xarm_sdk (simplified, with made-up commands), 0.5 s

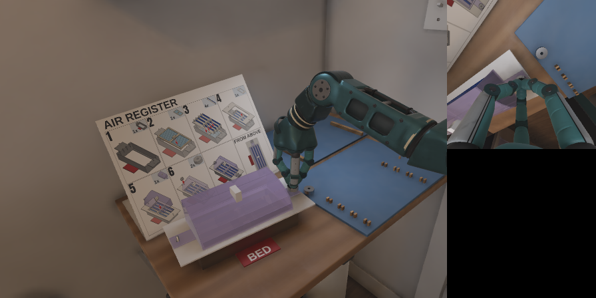R 357 94 84, 0 5 -100, -87 -50 -3, 0, tips 0 -7 153, 6 3 153, -6 3 153. Base. Camera -157 422 525, 83 -27 -49, -37 -92 -12
arm.set_servo_cartesian([356.6, 93.6, 84.1, -178.3, 2.5, -60.2])
arm.set_gripper_position(0)
arm.move_thumb(0.0, -7.1, 152.7)
arm.move_index(6.0, 3.5, 152.5)
arm.move_middle(-6.0, 3.5, 152.8)
base.move(0.0, 0.0, 0.0)

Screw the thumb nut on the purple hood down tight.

arm.set_servo_cartesian([355.2, 95.3, 79.6, -178.6, 2.8, -60.8])
arm.set_gripper_position(250)
arm.move_thumb(0.0, 22.4, 131.8)
arm.move_index(-29.0, -16.6, 119.5)
arm.move_middle(29.9, -17.4, 118.9)
base.move(0.2, 0.0, 0.0)
